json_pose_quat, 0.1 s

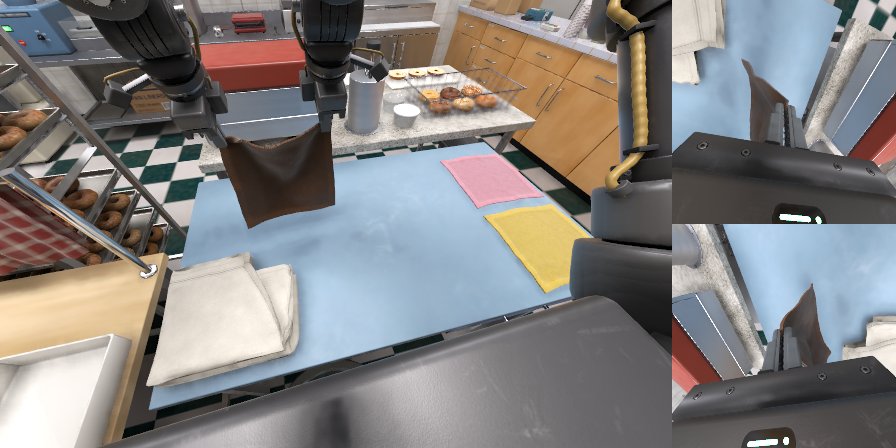R 578 -110 1180, 37 -1 -93, -93 3 -37, 3. L 579 106 1176, 37 -2 -93, 93 -2 37, 4. Base. Head -14 52. Camera 123 -17 1422, 60 -15 -78, -25 -97 0
{"right": {"position": [0.578, -0.110, 1.180], "rotation": [0.132, -0.681, 0.707, -0.136], "gripper": 0.003}, "left": {"position": [0.579, 0.106, 1.176], "rotation": [0.138, 0.703, 0.686, 0.130], "gripper": 0.004}, "base": [0.000, 0.000, 0.000], "head": [-0.250, 0.902]}

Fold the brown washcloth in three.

{"right": {"position": [0.578, -0.111, 1.180], "rotation": [0.133, -0.681, 0.707, -0.136], "gripper": 0.000}, "left": {"position": [0.579, 0.105, 1.176], "rotation": [0.138, 0.702, 0.686, 0.130], "gripper": 0.000}, "base": [0.000, 0.000, -0.034]}
